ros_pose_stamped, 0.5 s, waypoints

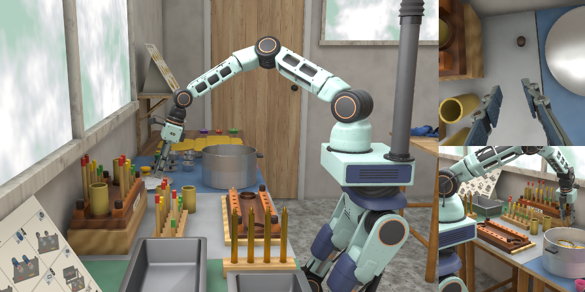R 685 -132 109, 32 6 -94, 18 -98 -1, 39. Base. Camera 490 1442 541, -2 -98 -21, -100 2 0
pose: {position: {x: 0.6854, y: -0.1320, z: 0.1086}, orientation: {x: -0.982, y: -0.087, z: -0.165, w: 0.017}}
gripper: {position: 0.0386}
base: {forward: 0.0000, left: 0.0000, turn_left: 0.000}

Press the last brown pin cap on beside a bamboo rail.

pose: {position: {x: 0.7921, y: -0.1495, z: 0.0837}, orientation: {x: -0.973, y: -0.072, z: -0.219, w: 0.018}}
